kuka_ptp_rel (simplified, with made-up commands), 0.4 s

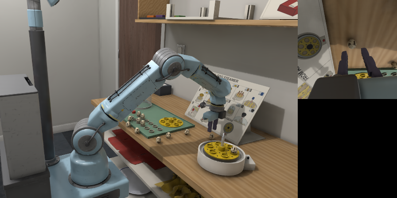R joints 23 42 22 81 -36 71 62, 638 -106 58, 0 1 -100, -98 -18 0, 32. Torso joints 438. Base. Camera -207 -810 514, 53 80 -30, 84 -54 4

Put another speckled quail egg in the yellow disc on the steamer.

PTP_REL {A1 -0.16, A2 0.70, A3 -0.29, A4 0.19, A5 0.05, A6 -0.94, A7 0.50}
